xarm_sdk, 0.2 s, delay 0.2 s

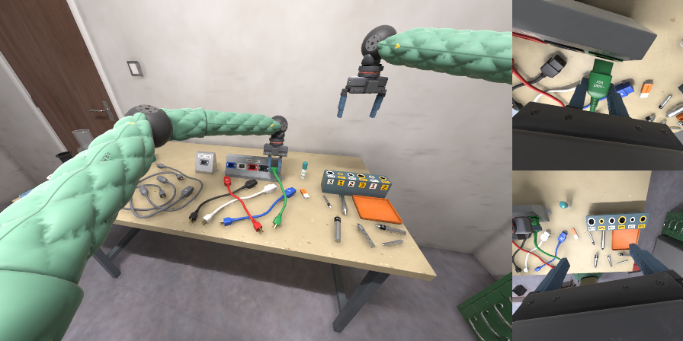R 800 -364 372, 0 0 -100, 0 -100 0, 110. L 857 -80 91, -26 5 -96, -17 -98 0, 34. Camera 154 -3 543, 84 1 -55, 1 -100 0
right.set_servo_cartesian([800.0, -363.8, 372.2, -180.0, 0.1, 0.0])
right.set_gripper_position(850)
left.set_servo_cartesian([857.0, -80.5, 91.0, -179.9, 15.5, -10.0])
left.set_gripper_position(262)

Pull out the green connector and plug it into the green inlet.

right.set_servo_cartesian([799.9, -363.8, 372.2, -180.0, 0.2, 0.0])
left.set_servo_cartesian([863.9, -82.1, 87.7, -179.9, 15.7, -9.9])
left.set_gripper_position(185)
